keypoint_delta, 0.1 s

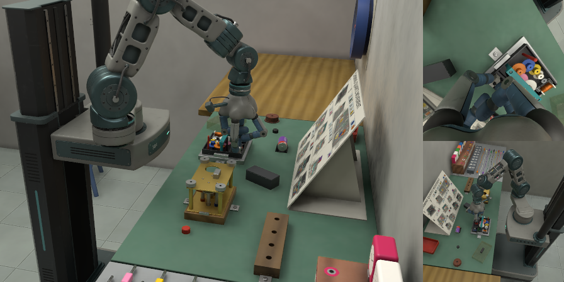R 83 567 1270, -1 100 0, 23 0 97, 10, tips 0 -12 157, -23 0 98, 0 17 157, -21 0 124. Base. Camera 617, 1 40 92, 100 -2 0

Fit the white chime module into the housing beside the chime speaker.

R500500500499500496501500505t500488499i500500500m500493500r500500500 B500500500
